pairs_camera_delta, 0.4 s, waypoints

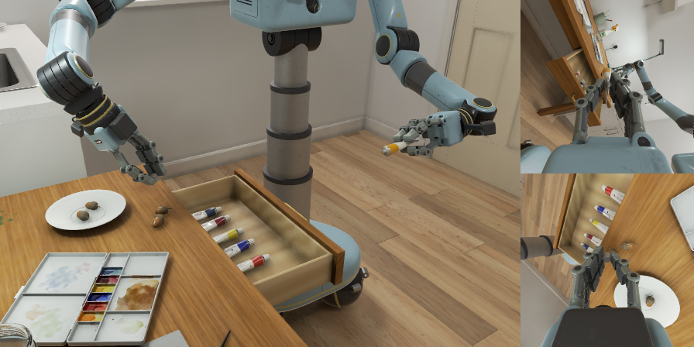R -202 5 872, 48 69 55, -41 73 -55, 12. L 287 -59 921, -83 29 -47, -22 -96 -19, 10. Camera 589, 0 -89 -45

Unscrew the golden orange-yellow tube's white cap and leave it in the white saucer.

R: position x=-82 y=+32 z=+13 rotation rx=+6.7 ry=+11.9 rz=+20.4 grip=-12 | L: position x=+6 y=+10 z=-14 rotation rx=-2.0 ry=+0.7 rz=-7.3 grip=-2
